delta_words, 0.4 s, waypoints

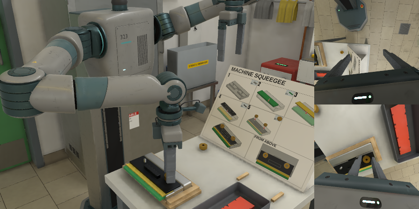R 25 514 700, 0 100 0, 10 0 -100, 38. L 279 283 1145, 0 100 0, 66 0 75, 128. Base. Camera 579, -1 39 92, 100 2 0

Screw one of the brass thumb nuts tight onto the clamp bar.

R right 0 ccw 59 L right 0 tipaway 0 B500500500
